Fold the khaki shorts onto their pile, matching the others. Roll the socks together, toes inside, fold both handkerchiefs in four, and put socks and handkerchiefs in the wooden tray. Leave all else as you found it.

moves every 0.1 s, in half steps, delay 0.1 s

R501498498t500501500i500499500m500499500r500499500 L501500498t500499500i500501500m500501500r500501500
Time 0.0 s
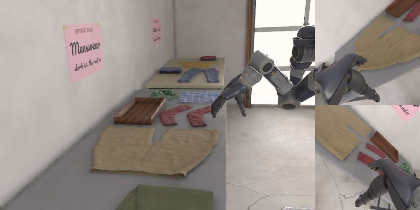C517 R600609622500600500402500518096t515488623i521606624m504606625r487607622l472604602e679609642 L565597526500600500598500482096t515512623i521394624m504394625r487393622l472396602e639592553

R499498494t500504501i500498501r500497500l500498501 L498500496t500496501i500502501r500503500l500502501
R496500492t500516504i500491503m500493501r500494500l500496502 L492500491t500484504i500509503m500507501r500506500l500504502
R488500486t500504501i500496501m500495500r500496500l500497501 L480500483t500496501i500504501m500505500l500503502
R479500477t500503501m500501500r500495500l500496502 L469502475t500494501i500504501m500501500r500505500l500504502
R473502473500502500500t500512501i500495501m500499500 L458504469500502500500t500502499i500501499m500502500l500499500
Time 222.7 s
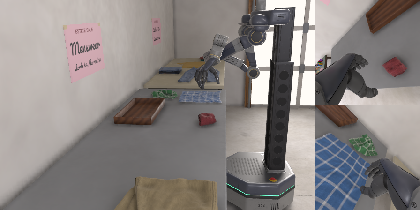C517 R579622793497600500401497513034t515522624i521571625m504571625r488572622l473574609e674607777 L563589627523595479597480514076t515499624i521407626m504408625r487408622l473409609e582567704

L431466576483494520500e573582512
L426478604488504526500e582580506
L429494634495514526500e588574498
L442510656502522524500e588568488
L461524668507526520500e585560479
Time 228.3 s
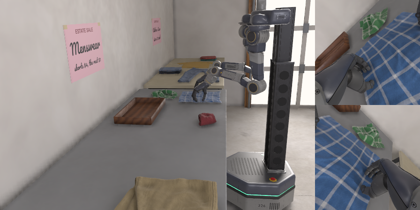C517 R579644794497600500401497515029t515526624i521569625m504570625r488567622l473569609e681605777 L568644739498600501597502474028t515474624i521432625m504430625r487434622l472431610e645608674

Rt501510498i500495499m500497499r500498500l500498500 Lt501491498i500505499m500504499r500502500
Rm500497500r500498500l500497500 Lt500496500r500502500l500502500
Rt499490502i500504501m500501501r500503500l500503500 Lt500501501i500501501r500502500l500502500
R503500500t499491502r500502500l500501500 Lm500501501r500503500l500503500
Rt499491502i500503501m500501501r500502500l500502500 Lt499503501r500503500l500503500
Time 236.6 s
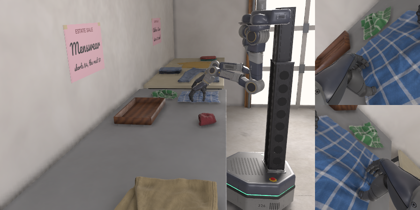C517 R576644795498600500402498518059t515510624i521583625m504585625r487582622l472583609e678606777 L564645740498600501597502478062t514492624i521416625m504415625r487418622l473416610e643608677

R499506502t501512499i500494500m500495500r500496500l500496500 L497506498t501485499i500507500m500505499r500503500l500503500
R497506500t500499500i501500500m501500500r500499500l500500499 L497506498t502487499i500507500m500506500r500504500l500505500
R497506500i500501500m500499500r500502500l500502500 Lt501505500i500498500m500501500r500499500l500499500
R497506500i500501500m500498500r500501500l500501500 L497506500i500497500m500501500r500499500l500498500
Rm500498500 L497506500t500510501
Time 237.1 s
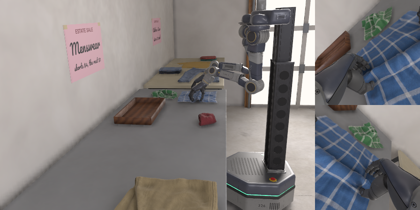C517 R574644795498600500402498518050t515515624i521580625m504581625r487580622l472583609e677607777 L563645740497600501598503478043t515480624i521422625m504420625r487421622l473419610e643609677

R502506501t501500500i500498500m500497500r500498500l500498500 L500506497i500501500m500502500r500501500l500501500
R502506501t501505500i500498500m500499500r500494500l500495500 L501506498
R500506500t501510499i500496499m500499499l500495500 L501506498t500502501i500502500m500502500r500502500l500502500
R500506500500500503500t501514498i500494499m500498499l500496500 Lt500496500i500502500m499500500r500506500l500506500
R497506500t501510499i500496500r500498500l500498500 L500506497t501491499i500504500m500501500
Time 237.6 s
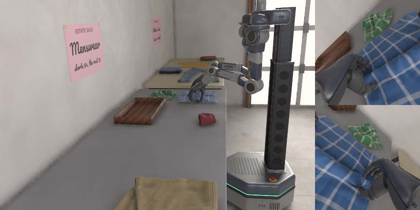C517 R574644796498600500402498519044t515518624i521576625m504578625r487575622l473577609e676607777 L562644741497600501598503478047t515484624i521423625m504423625r487422622l473420610e642608678

Rt501509499i500495500m500497500r500497500l500497500 Lt501487498i500506499m500502499
R497504500t500508499i500495500m500496500r500496500l500496500 L497506498t501491499i500504500m500502500r500502500l500502500
R497504500t500507499i500495499m500496500 L496506499t501491499i500505500m500504500r500503500l500503500
Rt500505500i500496500m500496500r500497500l500496500 L497504500500500503500t501492499i500504500m500504500r500503500l500503500
R500502500t500502500m500496500r500496500l500496500 L498504499t501491499i500505499m500505500r500504500l500504500
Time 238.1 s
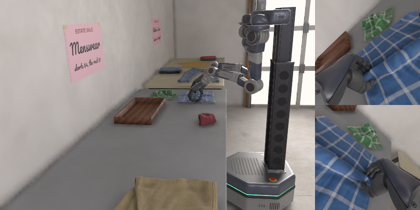C517 R573645796497600500402497519024t516532622i521568624m504573624r487570622l473572609e675607777 L561645741497600501598503478030t516473623i521430625m504426625r487429622l472427610e642608678

R500502500t500500501 L498504499i500504499m500504500r500504500l500504500
R500502500t500499501i500499500m500498500r500496500l500497500 Lm500503500r500504500l500504500
R500502500502500501500t500498501l500497500 L498502499t499500500m500502500r500504500l500504500
R497504500t499497501r500499500l500499500 Lt499502501
Rt499494501i500502500r500503500l500503500 L498502499t499503501i500499500
